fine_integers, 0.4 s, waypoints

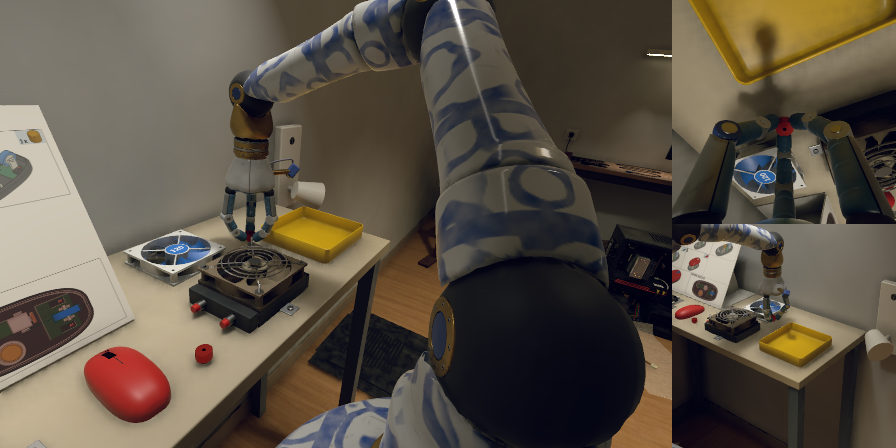R 452 -342 47, 0 0 -100, -46 89 0, 14, tips 0 -15 146, 14 8 146, -12 7 146. Base. Camera 132 204 342, 25 -89 -38, -94 -31 11
45176,-34231,4725,7510,-30499,-36,1372,0,-1500,14562,1353,767,14622,-1199,729,14590,0,0,0

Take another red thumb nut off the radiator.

45145,-34118,2060,7558,-30524,75,0,0,-648,14136,-102,100,13823,48,180,13901,19,-15,-1
